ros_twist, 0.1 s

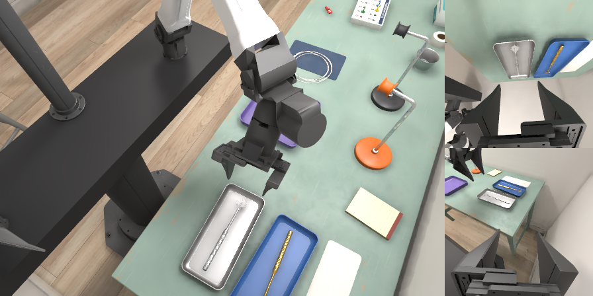R 250 -289 173, 73 41 -55, 45 -89 -6, 75. L 445 63 118, 7 -66 -75, 99 11 0, 75. Camera 547 -162 693, -29 40 -87, 83 56 -2

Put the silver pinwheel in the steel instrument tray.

finished: true
